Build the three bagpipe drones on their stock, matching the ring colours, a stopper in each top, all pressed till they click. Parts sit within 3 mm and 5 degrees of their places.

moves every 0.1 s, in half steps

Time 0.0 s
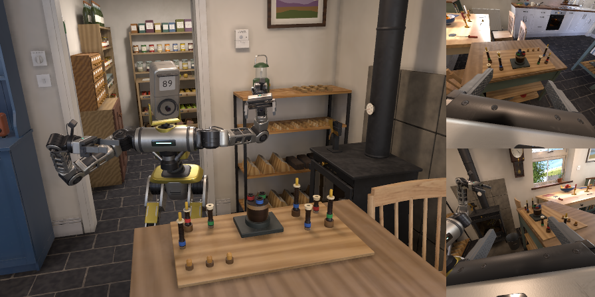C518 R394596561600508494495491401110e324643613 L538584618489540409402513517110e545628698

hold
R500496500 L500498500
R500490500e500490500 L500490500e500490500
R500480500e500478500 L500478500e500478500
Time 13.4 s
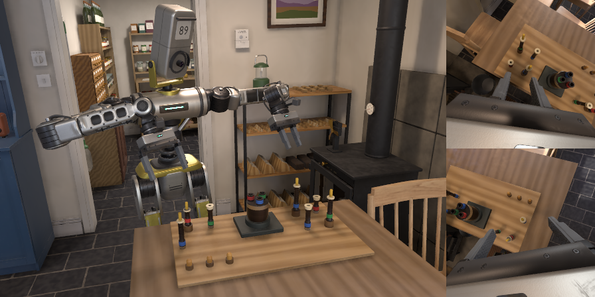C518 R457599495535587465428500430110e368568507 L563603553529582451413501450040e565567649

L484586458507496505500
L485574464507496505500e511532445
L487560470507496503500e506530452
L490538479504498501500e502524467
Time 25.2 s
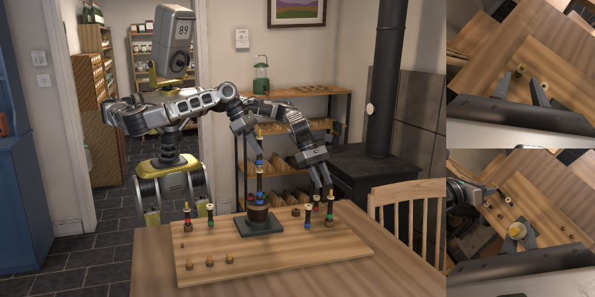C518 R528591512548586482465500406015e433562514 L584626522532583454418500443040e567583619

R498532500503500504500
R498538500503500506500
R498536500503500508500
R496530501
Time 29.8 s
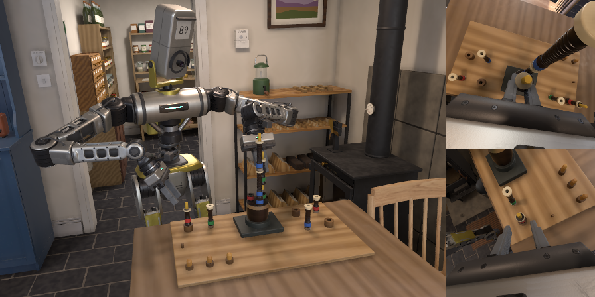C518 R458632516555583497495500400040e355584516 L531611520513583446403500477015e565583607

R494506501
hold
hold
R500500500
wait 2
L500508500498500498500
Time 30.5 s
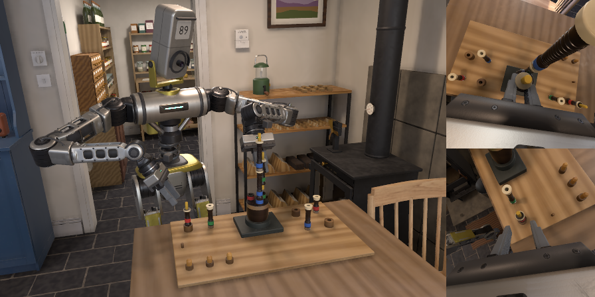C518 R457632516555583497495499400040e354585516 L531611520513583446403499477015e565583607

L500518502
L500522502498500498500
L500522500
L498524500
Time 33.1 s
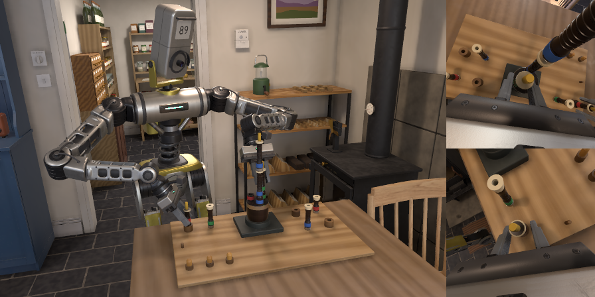C518 R466652515556583498495500400040e364595515 L530621521513582445403500477029e564587609

R500500500 L500498500
R500500500500500500460
hold
hold
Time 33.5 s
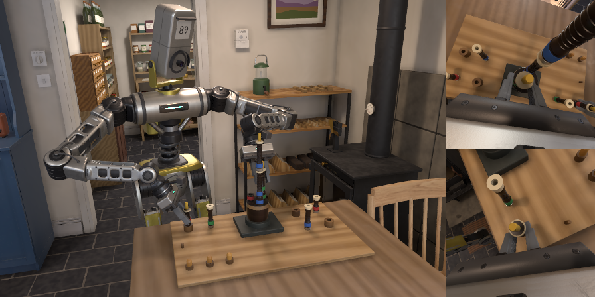C518 R466652515556583498495500400017e364595515 L530621521513582445403500477029e564587609

hold
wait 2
R500486500 L499490506
R500470500 L497478515
R502452500 L494464523
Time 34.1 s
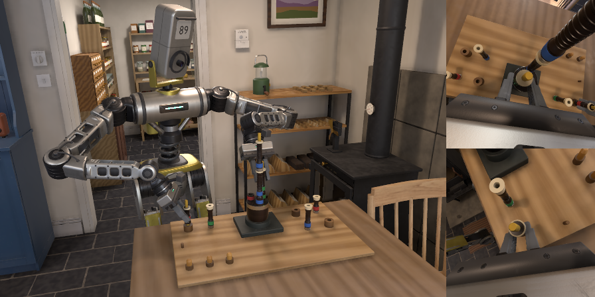C518 R466649515556583498495500400017e364594515 L530619522513582445403500477029e565586610

R508438501 L496456533500498502516
R525432502500504500500 L513462549504492501500
R543430503500506500500 L532480563506484501500
R562428503500508500500e568482470 L548508567507478503500
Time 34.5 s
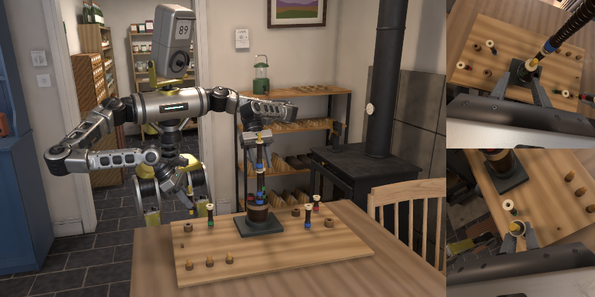C518 R471635516556583496493500400017e369590511 L533611532516584448404500471045e567581617

R574426505500510500500e582476467 L558532561509476505500
R584430505500512498500 L554538551509478503500
R590440504500514498500 L544530541507480503500
R596456505500514500500 L532520529504486501500
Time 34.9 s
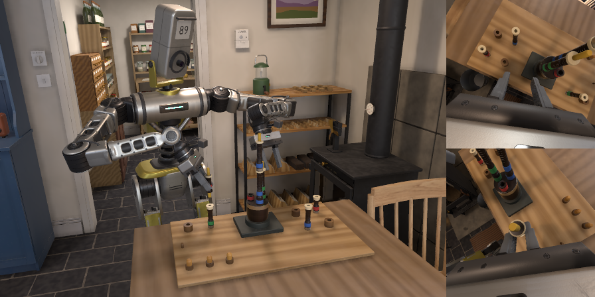C518 R489620517555583492484501401017e389586506 L544618544522587455411500455045e568578630

R603468506500514500500 L522514519504492501500
R605482508500514500500 L510508508
R601492507498514498500
R586500505498512498500
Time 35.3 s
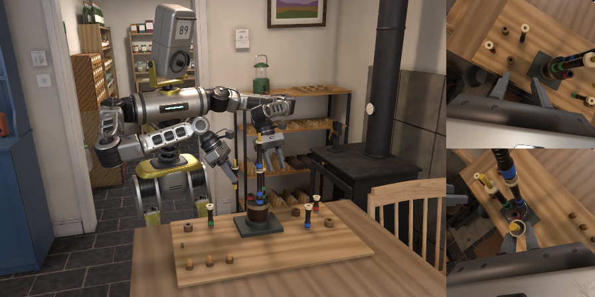C518 R511616519554583486474500403017e413583507 L546620546523588458412500452045e567577633

R566506505500510500500
R541512503500506500500 L500500500
R520516500500504498500
R508514499
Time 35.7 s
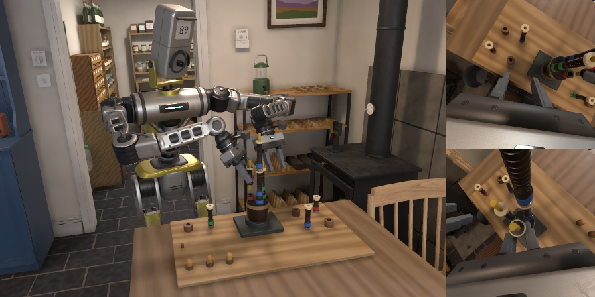C518 R521618520553583483469500405017e423583511 L546620546523588458412500452045e567577633

R502508500
R500504500
hold
hold
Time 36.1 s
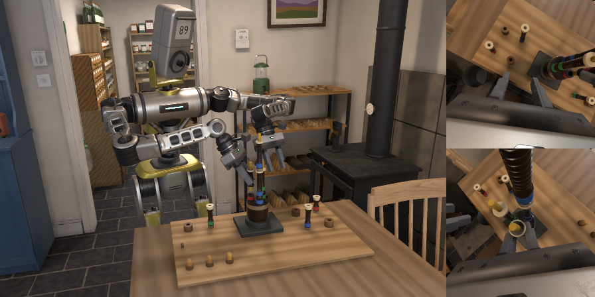C518 R521619519553583483468501405017e423584511 L546620546523588458412500452045e567577633

hold
R500508500500500502500
R500518502
R500522502
R498522500
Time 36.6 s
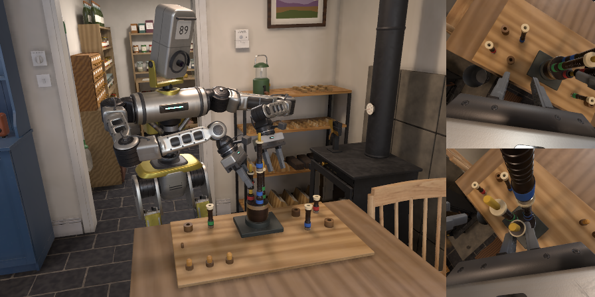C518 R522622520553583483468500405017e423585512 L546620546523588458412500452045e567577633

R498524500
R500526500
R498528500500500502500
R496528499501500504500
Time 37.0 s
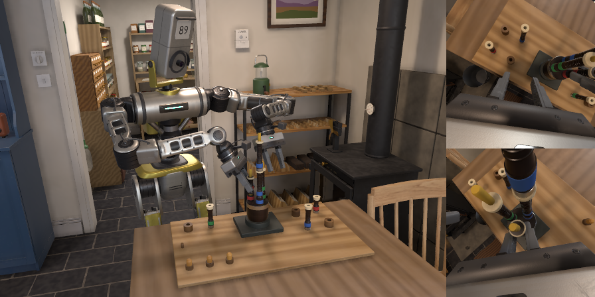C518 R521626520553583483469500405017e422588512 L546619546523588458412500452045e567577633

R494534499501500508500
R492536499
R492532499503502508500
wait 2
R494524499503502506500
R496518499
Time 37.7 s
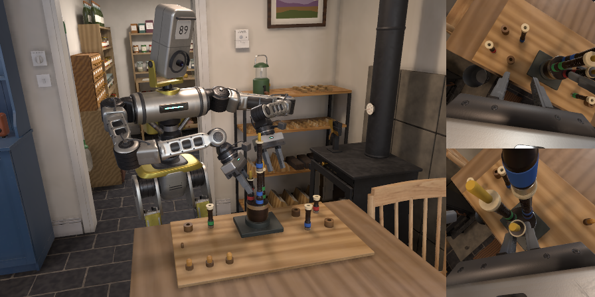C518 R521627520553583483469500405017e422588512 L546620547523588458412500452045e567577633

R496514499501500504500
R498510498500500502511
hold
hold
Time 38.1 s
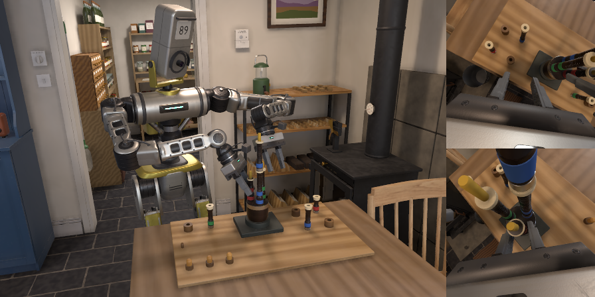C518 R521628519552584483468500405028e422589512 L546620546523588458412500452045e567577633

R500498500
R498496502
R494488503
R487476504
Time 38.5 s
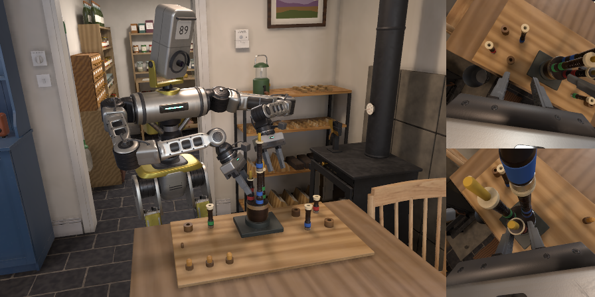C518 R520626520552584483469500405028e422588512 L546619546523588458412500452045e567577633

R475458508
R464450504500502500505 L498502500500500500497
R451464478500508500500 L487504496500502500500
R442490449500514500500 L474508492500508500500
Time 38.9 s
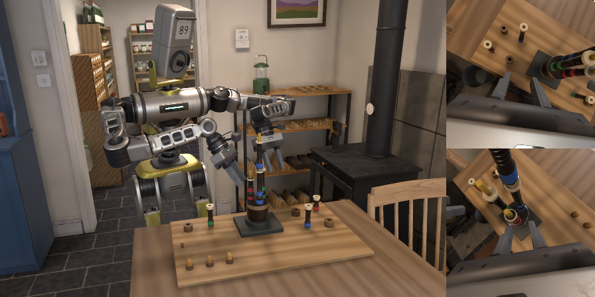C518 R511618518552583481465500406033e416585509 L545620546522588457412500453042e567578632

R444518427500518500500 L457514485500514500500
R449536420500520500500 L440520480498520498500e500516464
R450544415500522500500 L424524475498526498500e495526450
R450544413500522500500 L412526471500530500500e494536442
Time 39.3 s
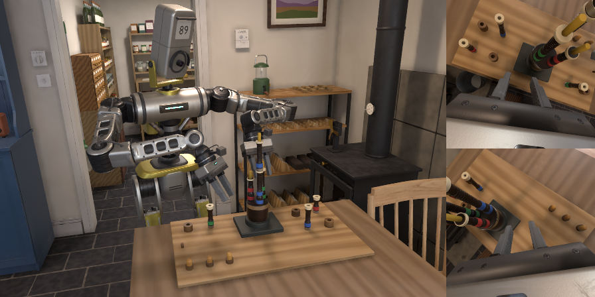C518 R500626500548583473451500413033e404587507 L531624541516587454405500469042e567582625

R450546415500520500500 L405530470500532500500
R450544415498520500500 L405530470498532500500
R451542417498522500500e464506500 L404532472498532500500
R451540419500520500500 L404530472500532500500
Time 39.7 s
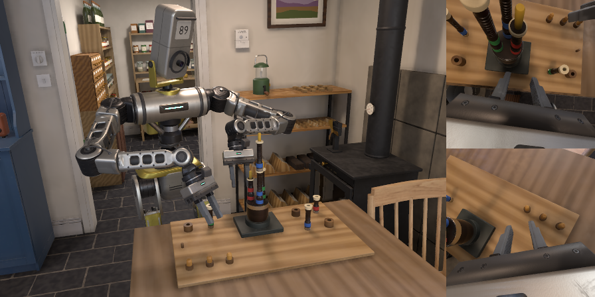C518 R490635482543583465438500422033e395590507 L510631535504587451400500492042e563591610

R457536428500518500500 L405530470500532500500
R466532443498514500500 L410528471498530500500
R477520461498510500500 L423524477498526500500
R486512476500506500500 L436520483498522500500e472514458
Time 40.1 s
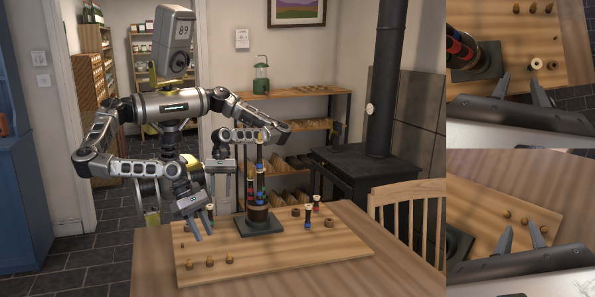C518 R483641471540583461431499428033e391592507 L492637529494587450401501513042e555599597

R494506489 L455514488500514500500
R497504494500502500500 L474508492500508500500
L487504496
R500500500 L494502499500502502500
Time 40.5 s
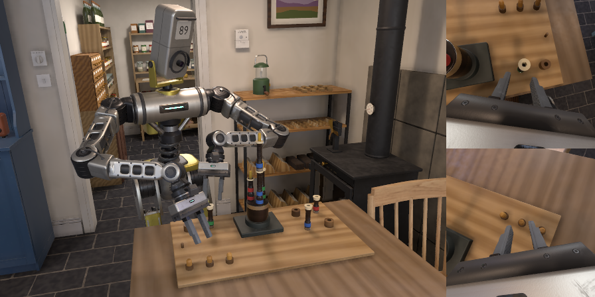C518 R483641469539583461430499429033e391592507 L486639528491587451402501519042e552600592

L498500498500502500500
hold
hold
hold
L499514496
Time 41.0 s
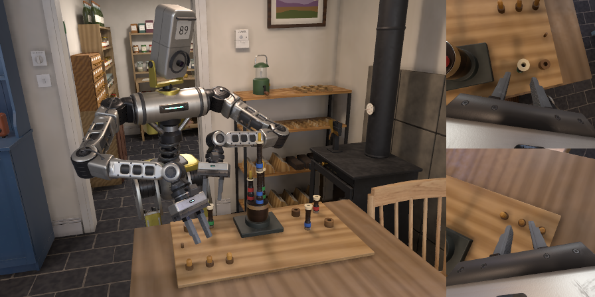C518 R483641469539583461430499428033e391592507 L486639527491587451402501520042e552600592

L498530490500500502500
L495548483
L494560477
L493562475
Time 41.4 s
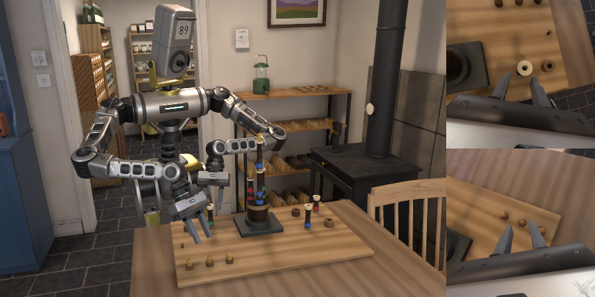C518 R483641469539583461430499428033e391592507 L486646525490587451402500520042e550604592

L495554474
L496542478
L497528484
L497514492
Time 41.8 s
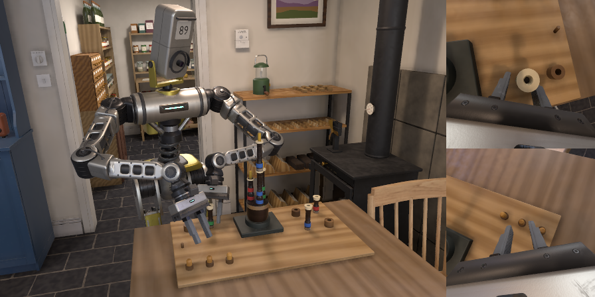C518 R483641469539583461430499428033e391592507 L485657519490587451402500520042e546608591

hold
L500500500
L500500500500500500460
L500500500500500500460
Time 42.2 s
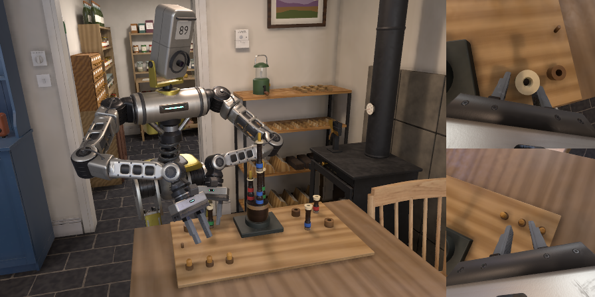C518 R483641469539583461430499428033e391592507 L484658519490587451402500520034e546608591

L500500500500500500466
hold
hold
hold
L500486500
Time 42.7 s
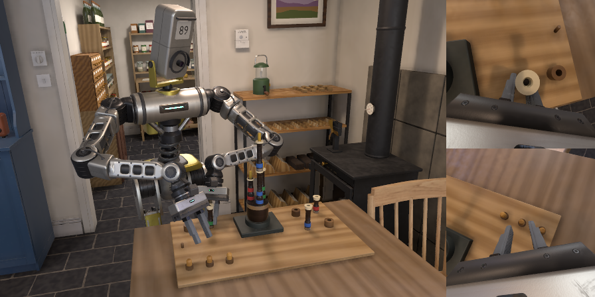C518 R483641469539583461430499428033e391592507 L484658519490587451402500520020e546608591

L502472500
L502454502
L507442503500498500500e515472491
L516432509500494500500
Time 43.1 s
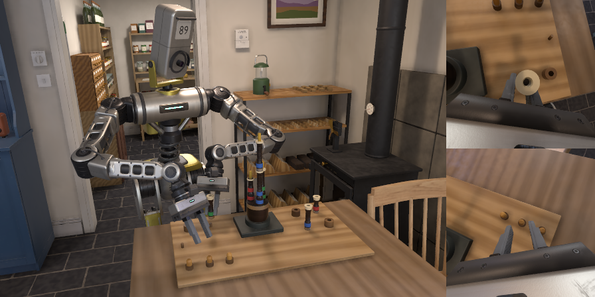C518 R483641469539583461430499428033e391592507 L485649519490587451402500519020e548604590

L529424517500492500500
L539418524500490500500
L545412525500488500500
L547412524500486500500
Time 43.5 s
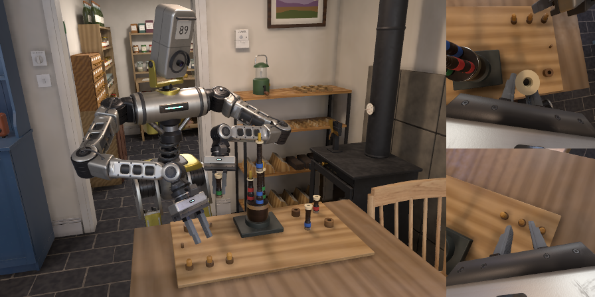C518 R483641469539583461430499428033e391592507 L494629524494586450401500511020e554597592

L551412522502486500500
L557414514502484500500
L564418505500484500500
L571424498500482500500e524452522
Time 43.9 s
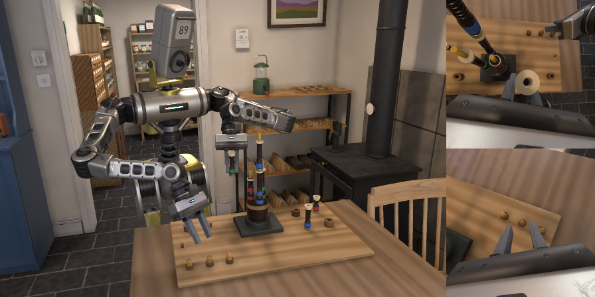C518 R483641469539583461430499428033e391592507 L507611527500586450400500499020e560587596

L576428491500480500500e520452519
L578434482500478500500
L577442478500478500500
L569454478500482500500
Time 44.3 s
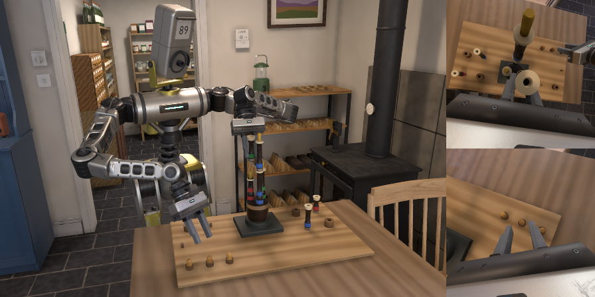C518 R483641469539583461430499428033e391592507 L523597524508587451401499483020e564578600

L558466482500486500500
L539486489500490500500
L519502495500494498500
L508508497
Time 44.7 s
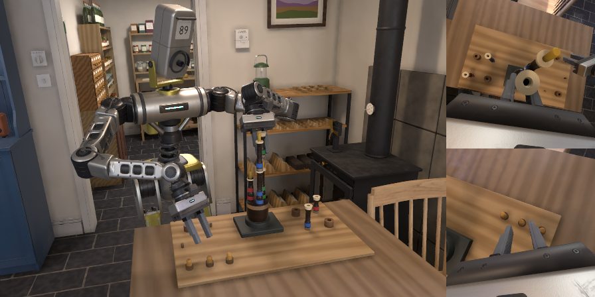C518 R483641469539583461430499428033e391592507 L530595522511587451403500477020e564576601

L504506497
hold
hold
hold
L498510500
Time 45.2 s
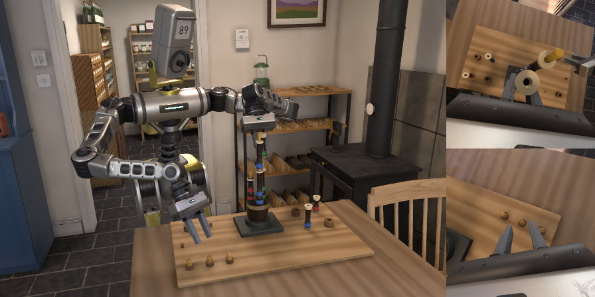C518 R483641469539583461430499428033e391592507 L531595521511587451403500477020e564577601

L496520501
L498524500
L500524500
L500526500
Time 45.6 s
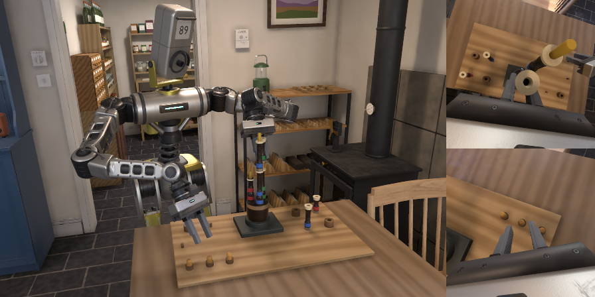C518 R483641469539583461430499428033e391592507 L530600521511587451403500477020e564579602

L498526500
L498528500500500502500
L498526502502500502500
L499526504504500501500
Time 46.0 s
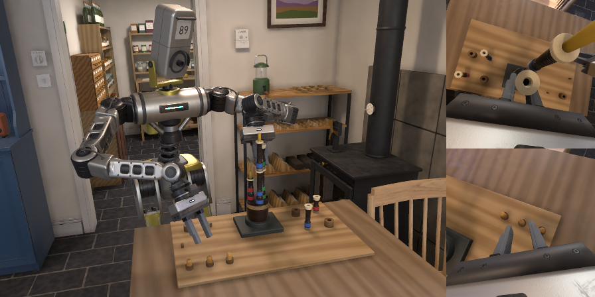C518 R483641469539583461430499428033e391592507 L530605521511587451403499477020e564581603

L499530504508500501500
L499532504
hold
hold
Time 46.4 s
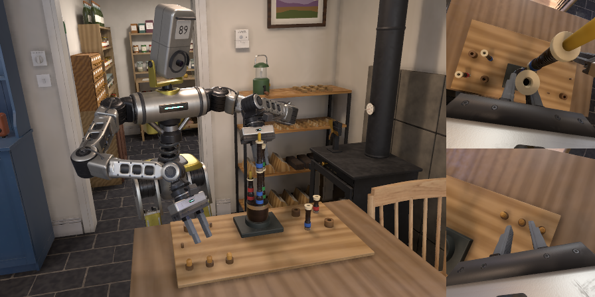C518 R482641469540583461430499428033e391592507 L530605521512586451403500477020e564581603

R504512497 L499526504507500503500
R507522495 L498522502
R510536490500500500500 L498518502504500501500
R514542485500500498500 L500514502
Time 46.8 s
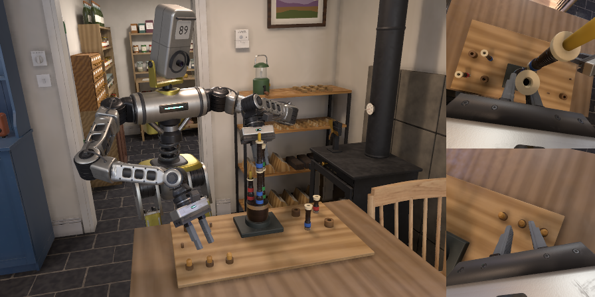C518 R484646469540583461430500428033e392594508 L530605521512586451403500477020e564581603

R514546485 L500512500
R516542485 L500510500
R514532487
R510520490
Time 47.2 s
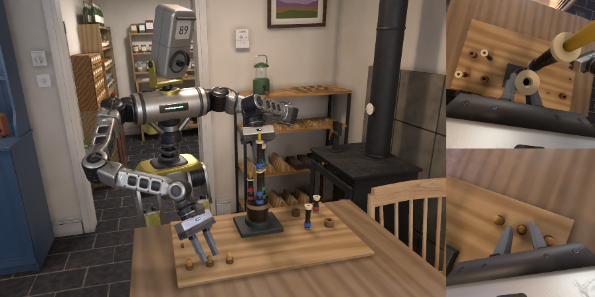C518 R487655465540583461430500428033e397597510 L530605521511587451403500477020e564581603

R503510495
hold
hold
R500500498500500500466 L500510502502500502511
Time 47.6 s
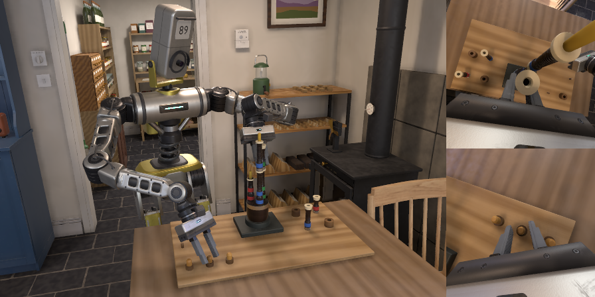C518 R487656465540583461430500428033e398598510 L530605521511587451403500477020e564581603

hold
hold
hold
hold
hold
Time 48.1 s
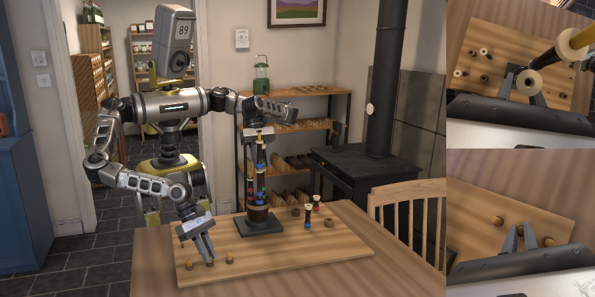C518 R487656465540583461430500428014e398598510 L530606521511587452403499477031e564581603

R502488500 L497486507
R502472502 L497472515
R503454506 L497452527
R506442513500498500500 L502446534500498500511
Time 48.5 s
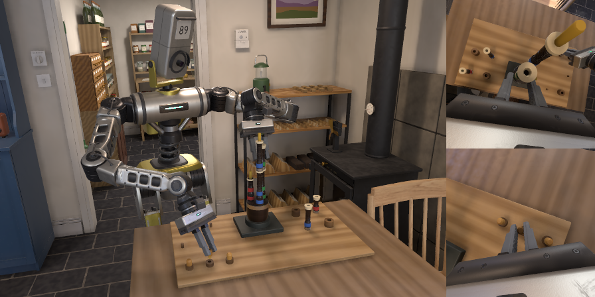C518 R488648466540583461430500428014e397595509 L530599526511587452403499477031e565579604

R517432529500496500500 L529482539500490498500
R526428546500492500500 L560532538500482500500
R534422555500490500500 L577564533500480500500
R535420559500490502500 L578576527500480500500
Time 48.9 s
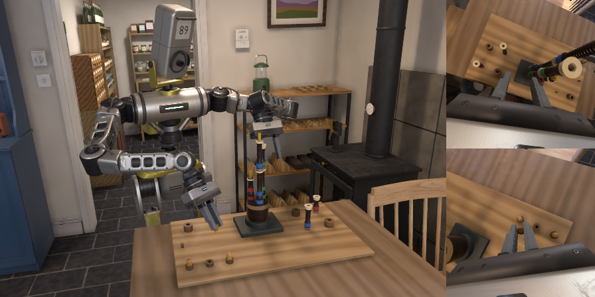C518 R493632476543582463435500424014e398590507 L542606533517587454406500465042e567579616

R535420559500490502500e525458490 L577580523500478500500
R535420559500490500500e527458491 L577580523500478500500
R535420559500490500500 L578578525500480498500
R535420561502492500500 L578578525500480498500
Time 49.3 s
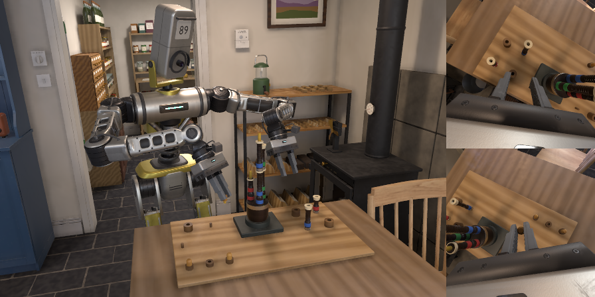C518 R501615489545583466440500420014e404582505 L559623538524587457413500451042e567580630

R535418559502492500500 L576578525500478500500
R535420559500490500500 L573576524500478500500
R537418558500490500500 L565568521500482500500
R537418558500490500500 L556556519500486500500
